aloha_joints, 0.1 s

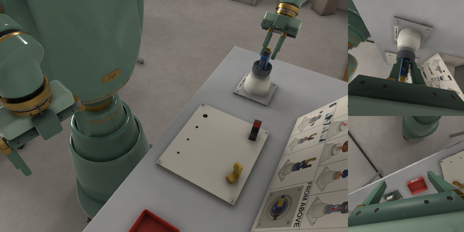R joints 111 64 -102 135 128 -105 103, 348 -250 226, 0 0 -100, 0 100 0, 110. L joints 53 85 -68 88 155 -75 -74, 406 432 121, 15 -66 -74, 97 22 0, 26. Torso joints 336. Base. Camera 703 -303 635, -47 48 -74, 71 70 0
[0.923, 1.490, -1.194, 1.531, 2.708, -1.311, -1.292, 0.24, 1.939, 1.121, -1.772, 2.356, 2.237, -1.828, 1.796, 1.00, 0.336, 0.000, 0.000, 0.000]

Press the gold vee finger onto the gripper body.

[0.939, 1.514, -1.176, 1.517, 2.739, -1.372, -1.273, 0.24, 1.939, 1.122, -1.772, 2.357, 2.237, -1.828, 1.797, 1.00, 0.336, 0.000, 0.000, 0.000]
